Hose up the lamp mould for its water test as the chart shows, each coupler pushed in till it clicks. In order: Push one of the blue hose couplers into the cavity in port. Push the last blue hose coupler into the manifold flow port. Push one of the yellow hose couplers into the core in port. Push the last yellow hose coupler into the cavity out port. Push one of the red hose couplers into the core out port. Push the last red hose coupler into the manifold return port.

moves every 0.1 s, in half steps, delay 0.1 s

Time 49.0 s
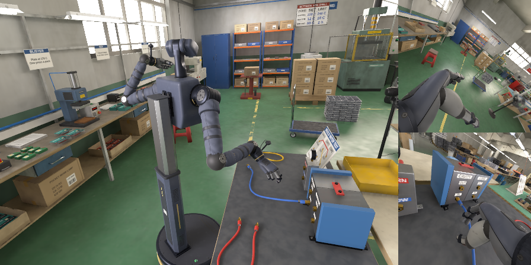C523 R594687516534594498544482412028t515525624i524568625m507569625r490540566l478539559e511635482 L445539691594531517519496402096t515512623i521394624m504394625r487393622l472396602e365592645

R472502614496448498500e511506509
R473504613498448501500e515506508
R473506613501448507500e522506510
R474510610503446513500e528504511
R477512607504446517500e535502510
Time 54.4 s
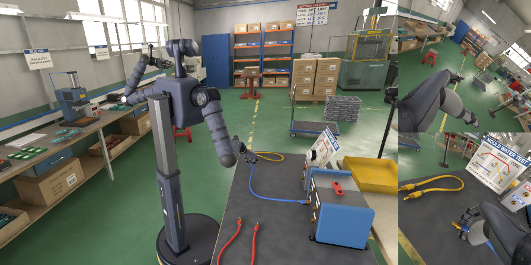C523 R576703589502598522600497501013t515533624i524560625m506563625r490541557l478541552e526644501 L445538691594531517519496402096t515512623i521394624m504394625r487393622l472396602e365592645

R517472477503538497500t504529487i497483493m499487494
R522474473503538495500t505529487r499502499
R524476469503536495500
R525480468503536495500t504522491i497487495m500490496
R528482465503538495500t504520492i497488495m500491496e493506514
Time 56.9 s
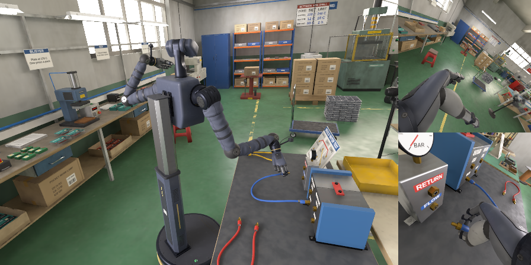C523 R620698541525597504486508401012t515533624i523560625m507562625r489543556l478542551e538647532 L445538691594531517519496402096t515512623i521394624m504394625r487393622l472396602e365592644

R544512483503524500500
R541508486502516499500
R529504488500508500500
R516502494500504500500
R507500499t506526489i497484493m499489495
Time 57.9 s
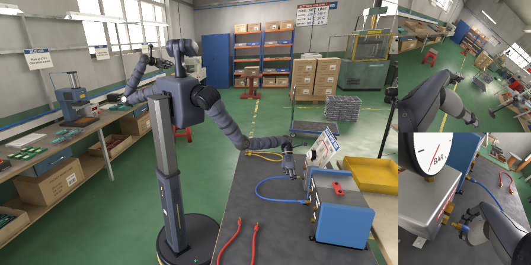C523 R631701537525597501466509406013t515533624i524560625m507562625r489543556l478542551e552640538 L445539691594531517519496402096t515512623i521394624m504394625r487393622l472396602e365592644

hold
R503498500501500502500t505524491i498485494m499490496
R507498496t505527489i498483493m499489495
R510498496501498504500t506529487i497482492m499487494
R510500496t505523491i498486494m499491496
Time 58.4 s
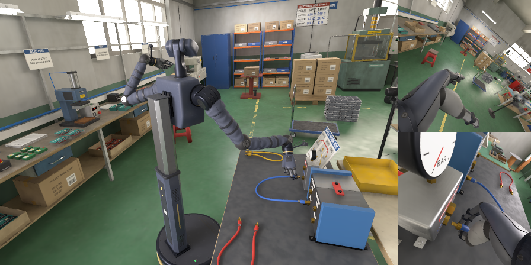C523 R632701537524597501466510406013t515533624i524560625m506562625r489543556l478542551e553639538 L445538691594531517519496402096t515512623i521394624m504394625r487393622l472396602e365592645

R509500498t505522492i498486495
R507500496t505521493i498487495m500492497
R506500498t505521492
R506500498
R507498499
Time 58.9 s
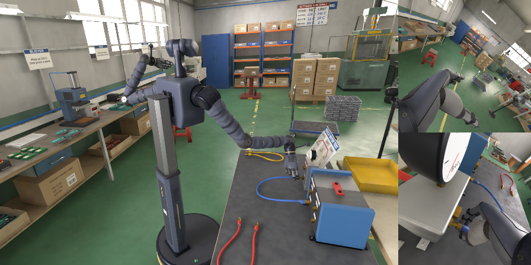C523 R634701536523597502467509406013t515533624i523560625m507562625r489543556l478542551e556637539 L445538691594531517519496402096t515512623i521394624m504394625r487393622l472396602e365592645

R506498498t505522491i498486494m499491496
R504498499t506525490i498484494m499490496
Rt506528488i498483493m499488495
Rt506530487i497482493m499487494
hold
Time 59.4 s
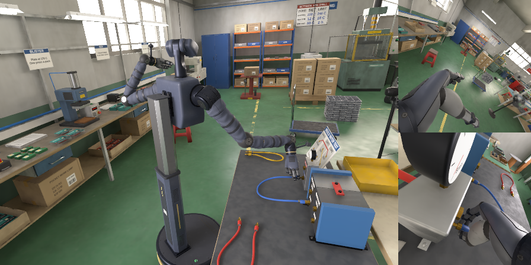C523 R635701536522597502467509406013t515533624i524560625m506562625r489543556l478542551e556636539 L445539691594531517519496402096t515512623i521394624m504394625r487393622l472396602e365592644

hold
R504498499
hold
R506500498
hold
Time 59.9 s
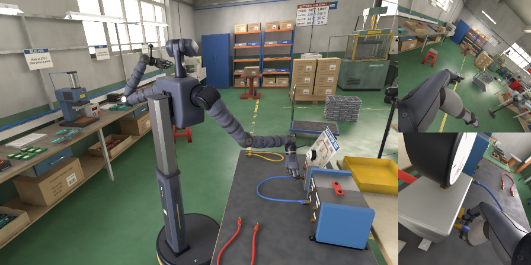C523 R635701536522597502467509406012t514533624i522560625m505562625r489543556l478542551e557636539 L444539691594531517519496402096t515512623i521394624m504394625r487393622l472396602e365592645

hold
hold
R506500498
R509500498
R513498497
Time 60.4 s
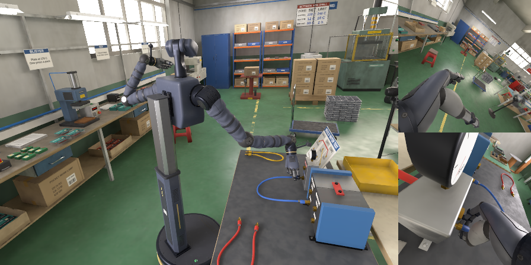C523 R636701535522597502467509406012t513534624i522560625m505562625r489543556l478542551e557636539 L444539691594531517519496402096t515512623i521394624m504394625r487393622l472396602e365592644

R513498497
R513498497
R513500497
hold
Rt509529487m500488495
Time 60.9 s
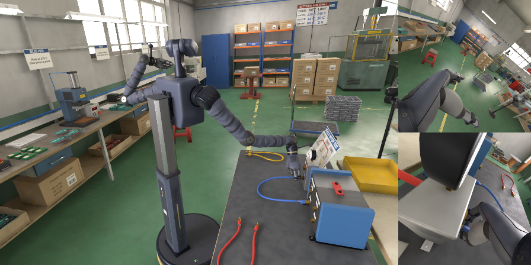C523 R637701535522598502467509406012t513534624i522560625m505562625r489543556l478542551e559634540 L444539691594530517519496402096t515512623i521394624m504394625r487393622l472396602e365592645

hold
hold
R506500498500502497500t505515495i499490497m500494498
R502500499500504497500t500499500i500499500m500499500
R494502502499508498500t500498500i500501500m500501500
R485504505497512497500t500498500i500503500m500503500
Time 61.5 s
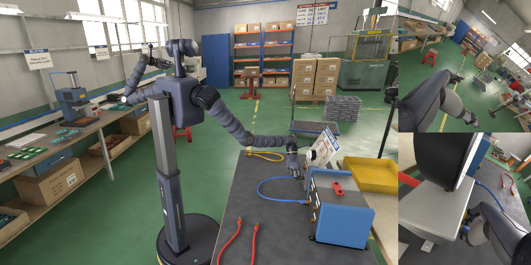C523 R637701535523597501465510407015t513532624i522561626m505563626r489543556l478542551e559635540 L444539691594531517519496402096t515512623i521394624m504394625r487393622l472396602e365592644

R474506509499516496500t500497500i500504500m500504500
R464506513499520496500i499504500
R468504509499518496500t500497500i500503500m500501500r500499501l500500501
R478502506497512497500t501498500i501502500r500498504l501498503
Rm501500500r500499503l500499503
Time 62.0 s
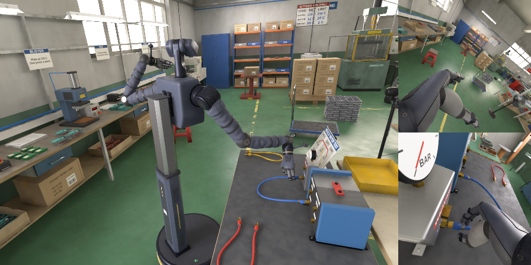C523 R630702537527596496452510413023t513528624i522566626m505567626r490542557l478542552e554638541 L444539692594531517519496402096t515512623i521394624m504394625r487393622l472396602e365592645

Rt502499501r500499506l501498505
Ri501500500
R500500500r500500504l500500503
Rt500505500i501495500m500495500r500499504l500500503
Rt500506500i500494500
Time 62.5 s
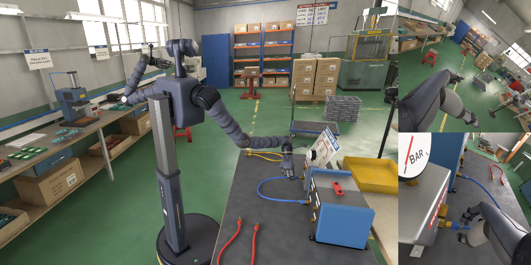C523 R630703537527596495451509413025t515527625i524566626m506567626r490541564l478540557e554638542 L445538691594531517519496402096t515512623i521394624m504394625r487393622l472396602e365592645

Rt500506500i500494500m500494500
Rt500506500i500493500m500494500
Rt500506500i500494500m500494500
Rt500501499i500493499m500493499
Rt500501499i500494500m500498499
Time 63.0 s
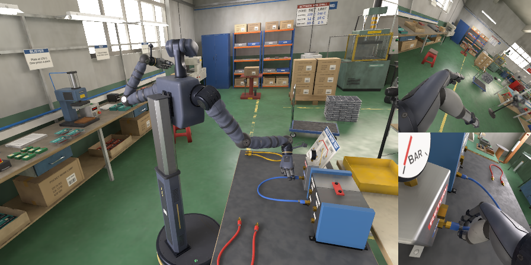C523 R629702537527596495451509413011t515533625i524557626m506561627r490540566l478539559e553638542 L445538691594531517519496402096t515512623i521394624m504394625r487393622l472396602e365592645

Rt501515495i498493497m500492496r500501499l501500499
Rt502528491i497488495m499488494r500500497l501500497
Rt504536485i496484492m499483492
Rr500500497
Rr500500497l501500498
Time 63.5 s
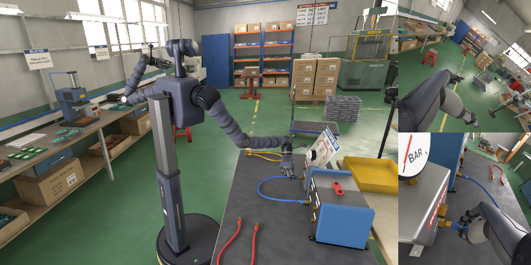C523 R629703537527596495451509413007t516535625i526555626m508559626r490540563l479539557e553638542 L445539691594531517519496402096t515512623i521394624m504394625r487393622l472396602e365592644

Ri494484493l501501498
R506500498r500500497l500501498
R509500498r500500497l500500498
R513498494
R518498493r500501497l500501498
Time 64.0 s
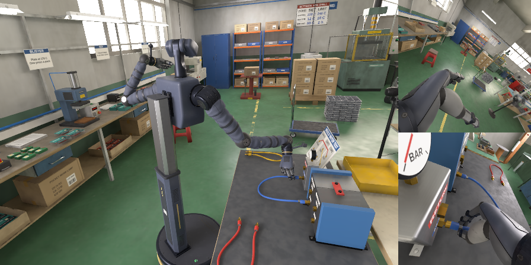C523 R629703537526596496451509413007t516535625i525555626m509558626r490540559l479540554e554638542 L444539692594531517519496402096t515512623i521394624m504394625r487393622l472396602e365592644

R523498490
R528496489
R532496488r500501499l500501499
R533498490
R529500491
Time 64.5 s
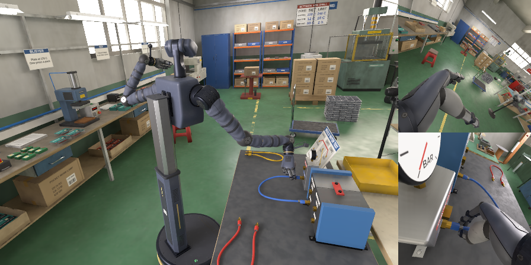C523 R631702537525597495451509413006t514535625i524555626m508558625r490541557l478542552e557636542 L443539692594530517519496402096t515512623i521394624m504394625r487393622l472396602e365592644

Rr500501499
R518500493
R507500496
R497500500
R491500502
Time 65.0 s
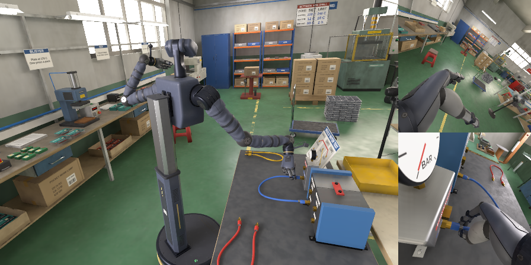C523 R631702537526596495451509413006t514535625i524555626m509558625r490542556l478542551e556636542 L444539692594530517519496402096t515512623i521394624m504394625r487393622l472396602e365592644

R491500502
R491500502t504529488i496486494m496486494r499501499
Rt504532486i495484493m496485493
Rt505534485m497484492
hold
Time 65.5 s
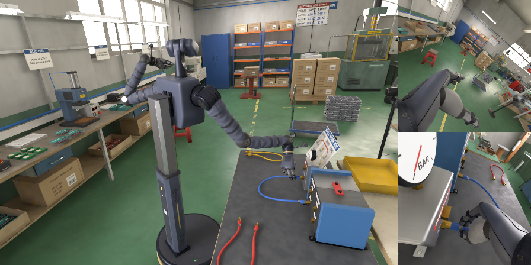C523 R631702537528596495451510413006t513535625i523555626m506558626r490543556l478542551e554638542 L445538691594531517519496402096t515512623i521394624m504394625r487393622l472396602e365592645

hold
R491500502t506533485
R496500501t504523490i499490495m499490494r500499502l501499501
R497500500t503505497i501504499m500501498r500499504l501499503
R498498501t502492500i502513501m500509500r501498508l501498504
R497496500t502489500i501513500m500509500r500499505l501498507
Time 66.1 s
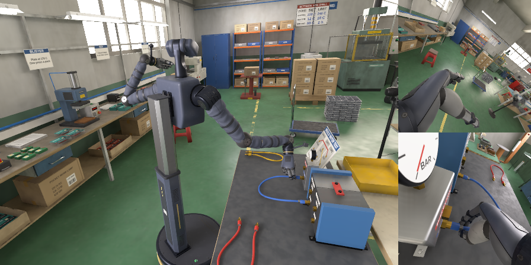C523 R631702537527596495451510413008t513535624i523556625m506560625r490542557l478541552e555637542 L445538691594531517519496402096t515512623i521394624m504394625r487393622l472396602e365592644

R497492500t502488500m500509500
R489478502500492500500t500494500i500503499m500503500r500500502
R481462506500480500500t500499500r500500502
R474454509498466501500i500499500r500500502l500500501e452532460
R471454515496454501500r500500502
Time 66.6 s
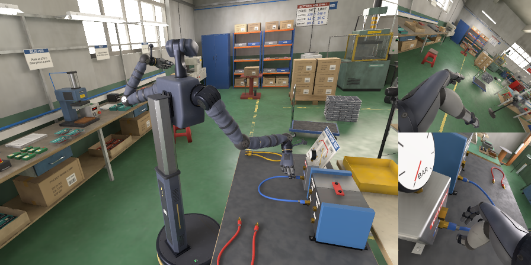C523 R629697537527596497457510410030t515524624i524569625m506569625r490541564l479539559e550641540 L445539691594531517519496402096t515512623i521394624m504394625r487393622l472396602e365592644

R473464524496444501500
R478474532494440500500
R481484543493440498500
R484490551493440498500
R483492560492440497500e478504466
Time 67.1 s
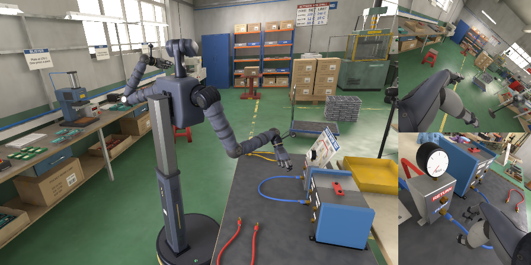C523 R622688545526596506505505400028t515525624i524568625m506569625r490541566l479539560e538647528 L445538691594531517519496402096t515512623i521394624m504394625r487393622l472396602e365592645

R481494567492442497500e484502466
R482498571493442495500
R480500575495442494500
R481498579493440492500
R481500585493440492500
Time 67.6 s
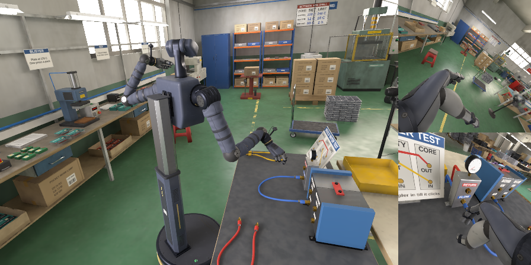C523 R617687563525596513556497417028t515525624i524568625m506569625r490541566l479539560e534648521 L445538691594531517519496402096t515512623i521394624m504394625r487393622l472396602e365592645

R481500588495440494500e508494488
R479500589496442495500e515492490
R481500591496442495500e520492496
R480502594495440497500e523492502
R482502595495440497500e526490506
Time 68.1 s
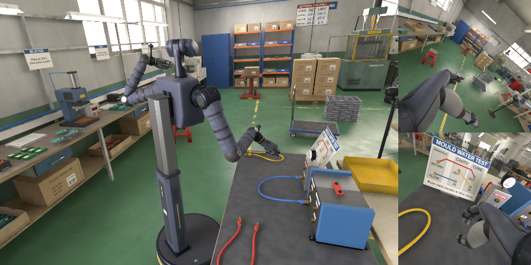C523 R612687587521596520591489459028t515525624i524568625m506569625r490541566l479539560e536646518 L445539691594531517519496402096t515512623i521394624m504394625r487393622l472396602e365592645

R482504595497440497500e530488511
R482504592498440501500e535486512
R482506589497440503500e541482517
R485506587497440503500e548478522
R487508583498440504500e552472526
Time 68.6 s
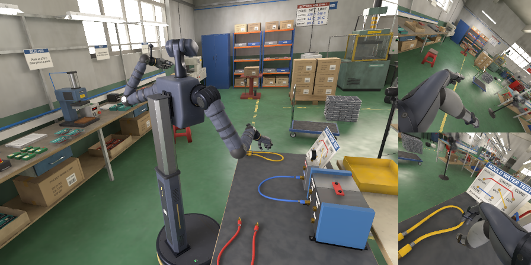C523 R606689612509597524598487514028t515525624i524568625m506569625r490541566l479539560e545643522 L445538691594531517519496402096t515512623i521394624m504394625r487393622l472396602e365592645

R487510580498440507500e557468533
R487512577497442508500e559464541
R488514571495442507500
R488514566495440507500
R490514556494440505500
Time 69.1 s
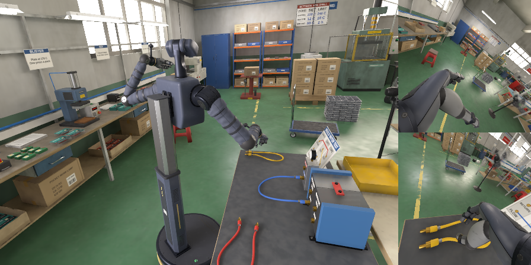C523 R600692633492598520577493564028t515525624i524568625m506569625r490541566l479539560e559635532 L445538691594531517519496402096t515512623i521394624m504394625r487393622l472396602e365592645

R492516546495444504500
R493518532498450501500
R493518522500458500500
R493518514500468500500
R494518508500478500500
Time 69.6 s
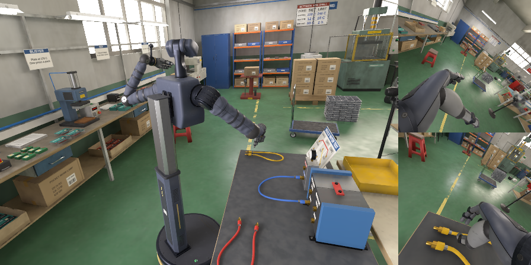C523 R597697643482598510538498592028t515525624i524568625m506569625r490541566l479539560e567626547 L445539692594531517519496402096t515512623i521394624m504394625r487393622l472396602e365592645

R497514503500488500500
R497510500
hold
R499502498
hold
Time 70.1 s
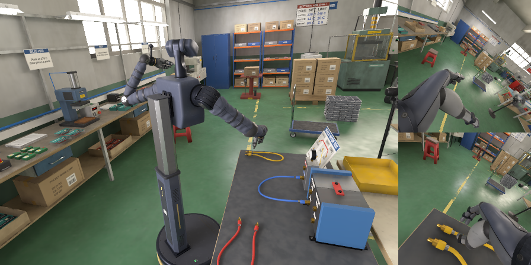C523 R596701644481598508528498596028t515525624i524568625m506569625r490541566l479539560e566626552 L445539691594531517519496402096t515512623i521394624m504394625r487393622l472396602e365592645

hold
hold
R487508503
R476516505500498500500
R468528506
R470534505502498499500
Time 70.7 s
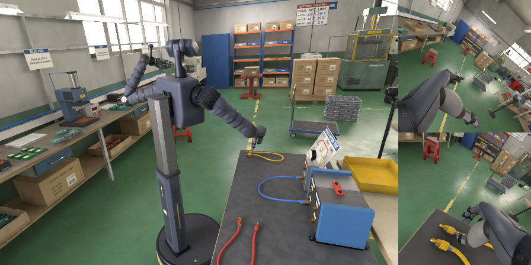C523 R594702645481598508528498596028t515525624i524568625m506569625r490541566l479539560e564627552 L445539691594531517519496402096t515512623i521394624m504394625r487393622l472396602e365592645

R476540502
R487536500
R496528501
R500522500
R500514500
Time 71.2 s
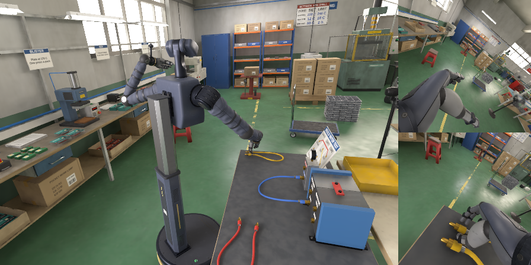C523 R589711646481598508527497596028t515525624i524568625m506569625r490541566l479539560e560630555 L445538691594531517519496402096t515512623i521394624m504394625r487393622l472396602e365592645

R500508500
hold
Rt500501500
hold
Rm500501501
Rt500504500i500496500m500497501
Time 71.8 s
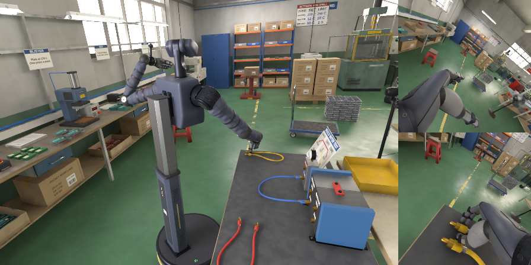C523 R589713646481598508527497596028t515525624i524568625m506568625r490541566l479539560e559631557 L444538691594531517519496402096t515512623i521394624m504394625r487393622l472396602e365592645

Ri500495500m500496501
Rt500505500i500495500
Rt500504500i500495500m500495500
Rt500504500m500495500
Rt499500500i500499500m500499500
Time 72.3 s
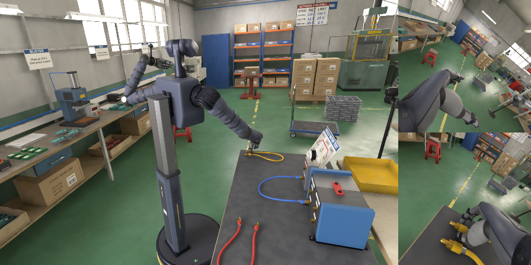C523 R589713646482598509527496596019t515530624i524562626m507565626r490541566l479539560e559631557 L444539691594531517519496402096t515512623i521394624m504394625r487393622l472396602e365592645

Rt501515495i499493497m499492496r500500499l500500498
Rt503529488i497486494m499486493r500500497
R499506496t505535483i497482492m499483492l501500497
Rt505535483i497480492m499484493r500500497
Rt505535482i497479491r500500497l501501497
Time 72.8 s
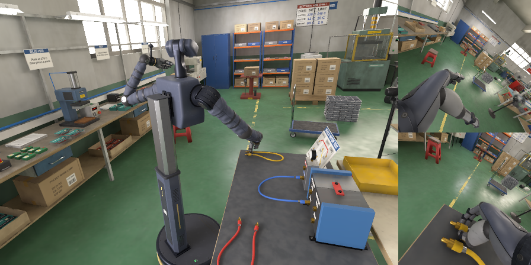C523 R589713646481598509527497596012t515534623i524561625m506562624r490540563l479539557e559631557 L444538691594531517519496402096t515512623i521394624m504394625r487393622l472396602e365592645

Rt505534483i496480492
Rt505531485i495483493m499486494r500500497l500500498
R500500497t504527488i494485494m499488495r500500497l500500498
R502482496l500500498
R505456496500504500500t505527488r500501497l500501498
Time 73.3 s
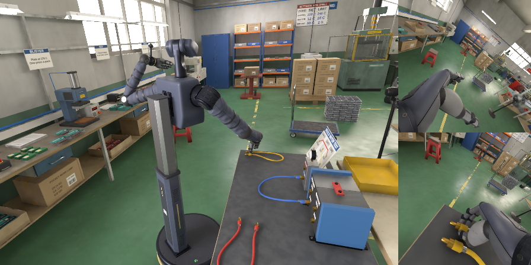C523 R589713646481598508527497596012t514534623i524561625m505562624r490540559l479540554e559631557 L445539691594531517519496402096t515512623i521394624m504394625r487393622l472396602e365592645

R508420493503512497500t504520492i498487495m500491496l500501498
R509396487503520495500t504518494i498488496m501493497
R514382477506530492500t504519493i498487495m501492497r499501499l500501499
R519376473509538492500t504523491i498486495m500491496
R524374466509544492500t504526489i498485494m499490496r500502499
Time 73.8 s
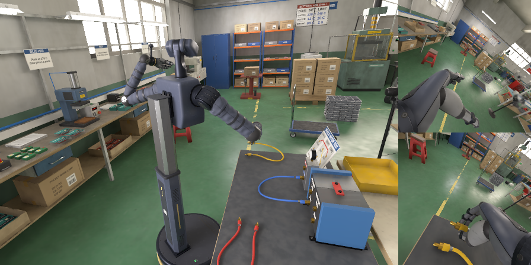C523 R592688642488598514543492590013t515533623i523561625m507562624r490542556l478541551e567627540 L445538691594531517519496402096t515512623i521394624m504394625r487393622l472396602e365592645

R528374460511546491500t504527488i497484493m499489495
R531380450509550489500t505529488i497482493m499487495
R530386440508554491500e496498459
R529400430508558493500m500487495e496496464
R530416421506558495500
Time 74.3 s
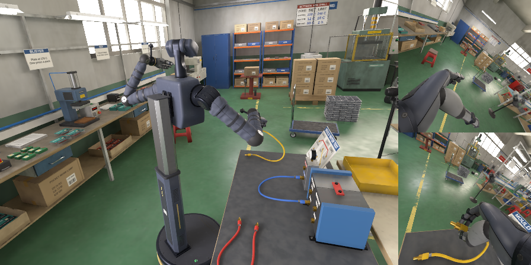C523 R600656630506597525577479561012t514533624i524560625m505561625r490543556l478542551e566627524 L445538691594531517519496402096t515512623i521394624m504394625r487393622l472396602e365592645

R526436411504558499500
R523454404504560502500
R516472396504560505500
R512488392504558507500
R505502387505558509500e479504457
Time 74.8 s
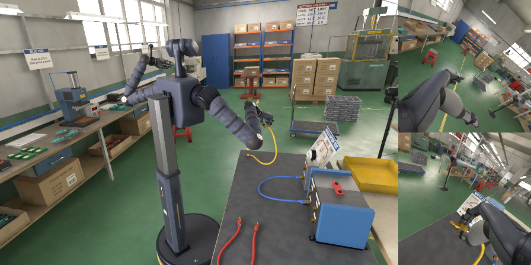C523 R607642604519595524597477511012t515533624i524560625m507561625r490543556l478542551e563628515 L445539692594531517519496402096t515512623i521394624m504394625r487393622l472396602e365592644

R500514384505558509500e475504453
R494524383505558509500e467506449
R487534381505558509500e458506449
R480542379505558509500
R475550379506558510500
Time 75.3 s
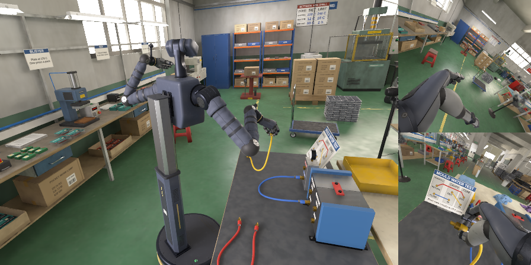C523 R606647574524595519590485459012t515533624i524560625m507561625r490543556l478542551e555629501 L445538691594531517519496402096t515512623i521394624m504394625r487393622l472396602e365592645

R468556380508558509500
R460560381507556508500e433502444
R456562382508554509500e429498445
R455560383508552509500e423496448
R450560384509550511500e414494453
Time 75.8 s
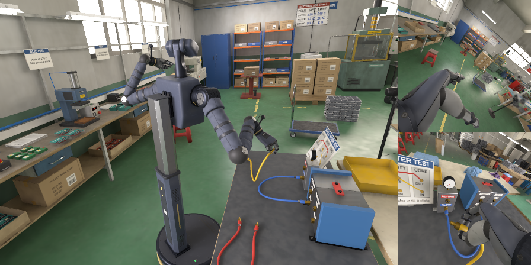C523 R597661542527595515559496420012t515533624i524560625m507561625r490543556l478542551e538630485 L445538691594531517519496402096t515512623i521394624m504394625r487393622l472396602e365592645

R447558384509550511500e410490457
R446554383511548509500e404486462
R446552383513546509500e400482467
R447548384515544508500t504527489i496484494m499490495e398480474
R450546382515542508500t505529488i496483493m499489495e402478482
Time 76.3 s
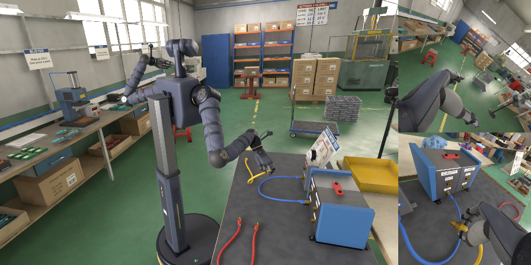C523 R584675511525596515519510402012t516533624i524560625m507561625r490543556l478542551e513626473 L445538691594531517519496402096t515512623i521394624m504394625r487393622l472396602e365592645

R456546379517540507500t504530487i496482493e409478489
R462546377520538504500t503527489i498482493m500491496e421478494
R475546373520536501500t502530487i498481492m500490495e442482497
R491544373520534501500e469490501
R520546380520530501500m499490495e507502499
